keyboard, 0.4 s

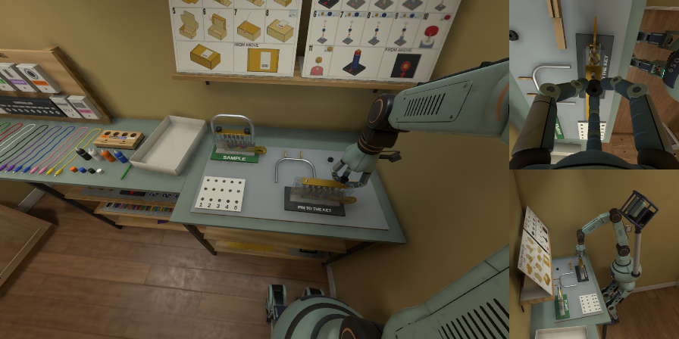R 298 468 314, 0 100 1, -55 1 -83, 20, tips 0 -18 146, 16 10 145, -15 9 145. Base. Camera 665, 0 80 60, 100 0 0

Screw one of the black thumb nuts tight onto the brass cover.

> a1 w1 x15 index 1 -1 0 middle -2 0 1
